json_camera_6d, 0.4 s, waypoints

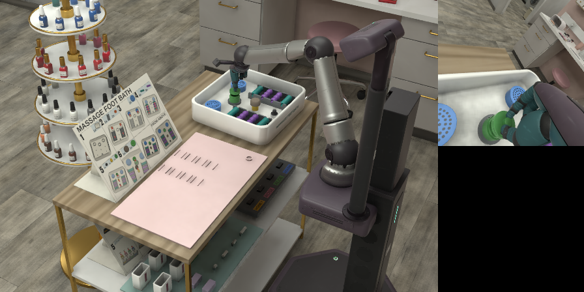R 65 -243 2613, 0 80 60, -13 -60 79, 3, tips 15 35 124, 16 61 125, 7 45 65, -10 42 58, -21 41 53. Base. Camera 1474, 0 -80 -60
{"arm": {"position": [0.065, -0.243, 2.613], "rotation": [-0.992, 0.080, -0.100, -0.128, -0.596, 0.792], "gripper": 0.003, "thumb": [0.015, 0.035, 0.124], "index": [0.016, 0.061, 0.125], "middle": [0.007, 0.045, 0.065], "ring": [-0.010, 0.042, 0.058], "little": [-0.021, 0.041, 0.053]}, "base": [0.000, 0.000, 0.000]}

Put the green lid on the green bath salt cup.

{"arm": {"position": [0.064, -0.234, 2.618], "rotation": [-0.992, 0.081, -0.099, -0.128, -0.597, 0.792], "gripper": 0.000, "thumb": [0.016, 0.042, 0.122], "index": [0.016, 0.054, 0.123], "middle": [0.007, 0.045, 0.065], "ring": [-0.010, 0.042, 0.058], "little": [-0.021, 0.041, 0.053]}, "base": [0.000, 0.000, 0.000]}
